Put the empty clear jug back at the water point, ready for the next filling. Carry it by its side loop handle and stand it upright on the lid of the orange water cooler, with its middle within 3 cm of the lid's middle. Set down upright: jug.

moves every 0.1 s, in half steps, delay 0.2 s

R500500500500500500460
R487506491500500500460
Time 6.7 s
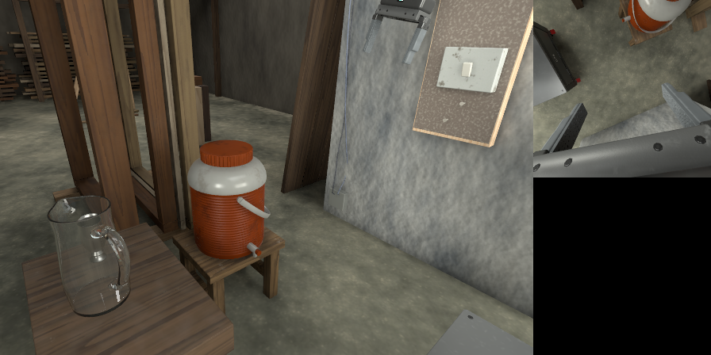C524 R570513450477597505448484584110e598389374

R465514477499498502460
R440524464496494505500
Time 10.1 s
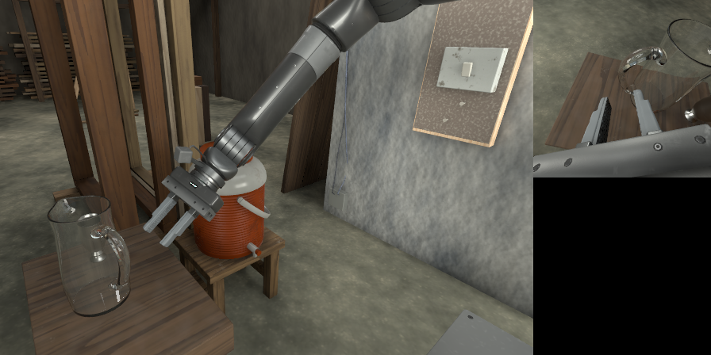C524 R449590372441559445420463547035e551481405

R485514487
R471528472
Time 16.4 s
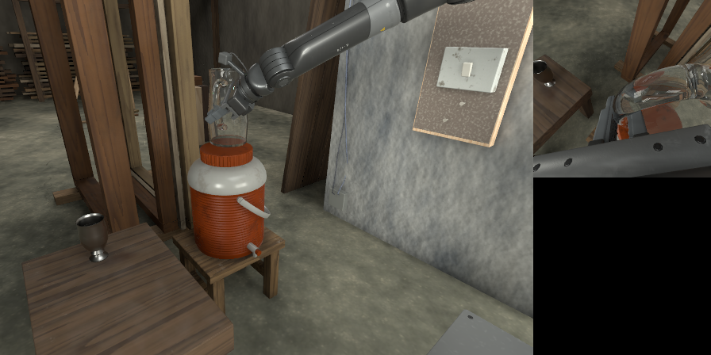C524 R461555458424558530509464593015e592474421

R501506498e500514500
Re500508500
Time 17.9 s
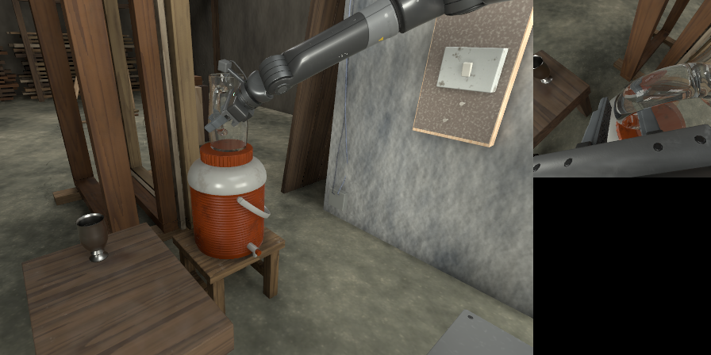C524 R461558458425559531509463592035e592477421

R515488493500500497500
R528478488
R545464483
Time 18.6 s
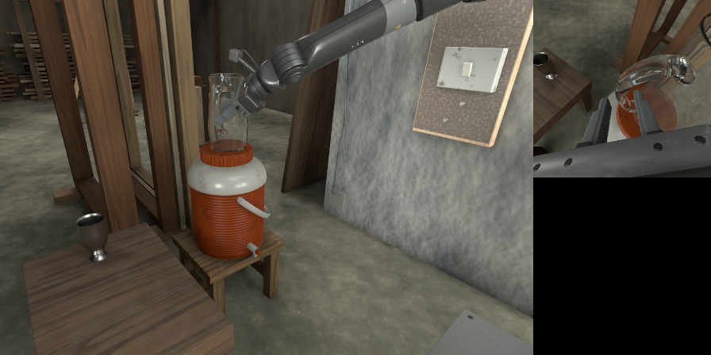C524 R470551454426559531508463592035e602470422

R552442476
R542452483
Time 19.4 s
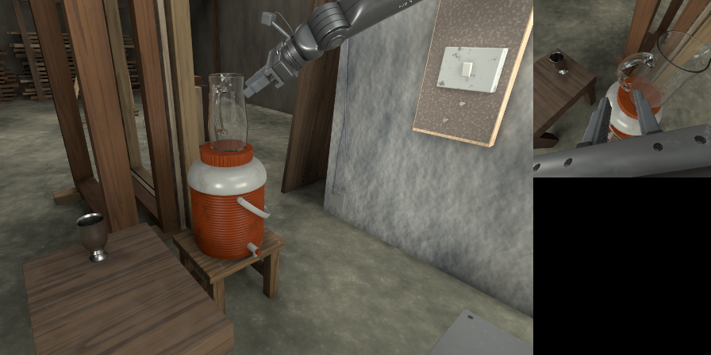C524 R487533447426560530508463593035e620454420

hold
hold
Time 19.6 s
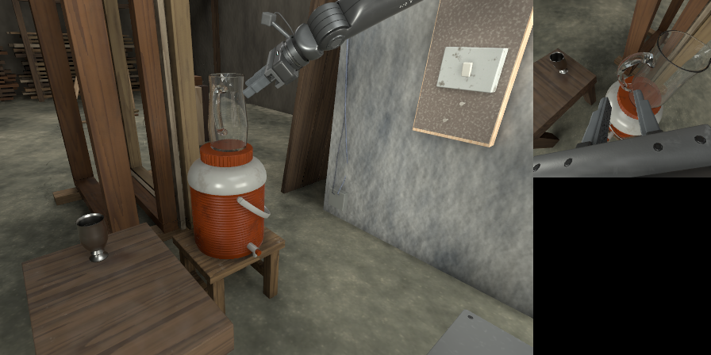C524 R487533447426560530508463593035e620454420

hold
hold
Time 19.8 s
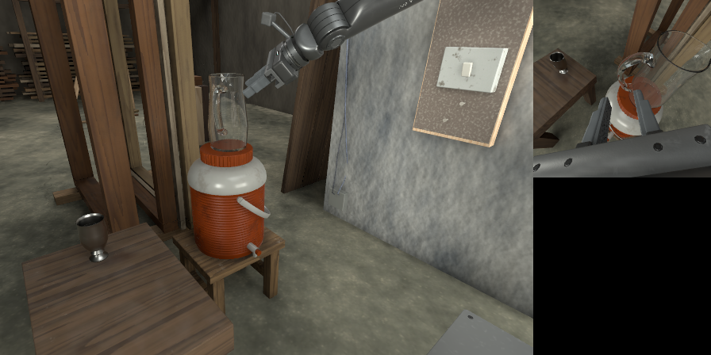C524 R487533447426560530508463593035e620454420

hold
hold
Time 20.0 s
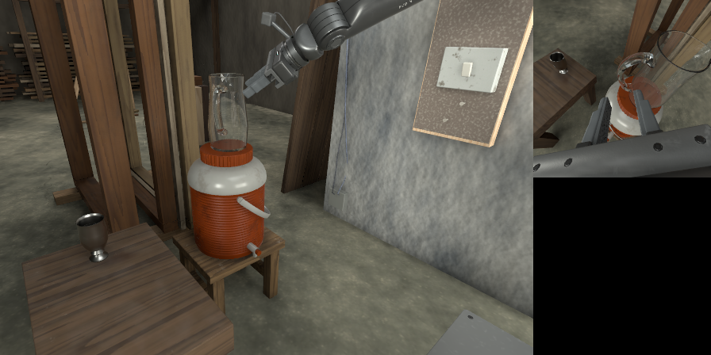C524 R487533447426560530508463593035e620454420

hold
hold
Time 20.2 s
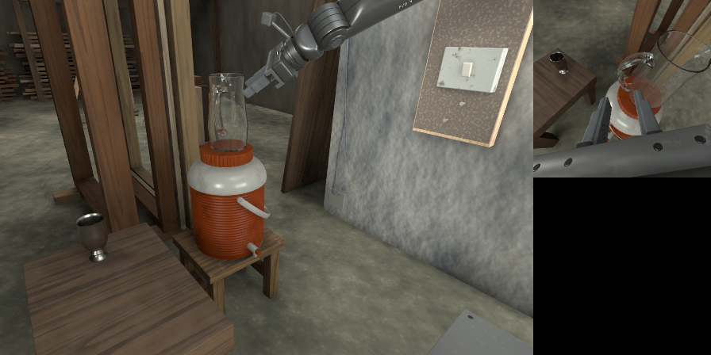C524 R487533447426560530508463593035e620454420

done
